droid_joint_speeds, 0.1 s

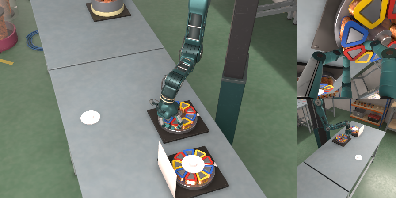R joints -83 4 99 -12 -85 -131, 101 330 55, -32 -12 -94, -76 -55 33, 36, tips 0 -14 153, 43 25 154, -12 7 154. Torso joints 837. Base. Camera -81 1564 1296, 18 -73 -66, -97 -24 0

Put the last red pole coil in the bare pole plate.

[0.00, 0.00, 0.00, 0.00, 0.00, 0.00, 0.67, 0.000, 0.010, -0.030, 0.000, 0.000, 0.000, 0.020, -0.010, -0.010, 0.000, 0.000, 0.000, 0.00]
